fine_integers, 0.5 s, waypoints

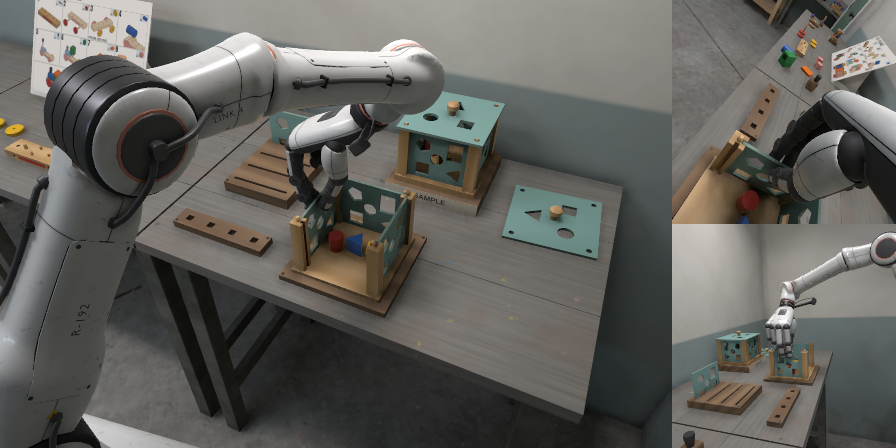R 605 -136 122, -1 4 -100, 22 98 4, 3, tips 22 54 177, 34 78 179, 10 79 178, -14 59 81, -29 54 81. Base. Camera -77 -391 711, 71 23 -67, 28 -96 -3
60503,-13588,12234,-3391,-31094,-680,291,2158,5380,17691,3414,7752,17889,988,7850,17801,-1370,5938,8089,-2939,5371,8069,0,0,0

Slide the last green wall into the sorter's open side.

63645,-11823,16040,-5760,-30763,-695,2637,2152,4246,17692,3362,9004,17884,983,8978,17810,-1360,5739,8927,-2882,5417,8209,17,-2,0
